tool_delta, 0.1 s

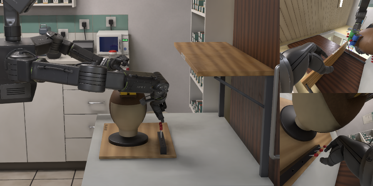R 82 535 1822, 33 94 10, -29 0 96, 12, tips 13 22 104, 13 57 106, 5 36 62, -8 34 55, -18 33 50. L -62 395 2203, 72 35 -60, -2 87 48, 21, tips 12 -16 105, 12 -62 105, 6 -37 62, -8 -34 56, -18 -33 50. Camera 661, 0 23 97, 100 0 0

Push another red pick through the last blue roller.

R502500505500500500500t500500500i500500500m500500500r500500499l501500499 L500500500500500500501t500500500i500500500m500500500r500500500l500500500
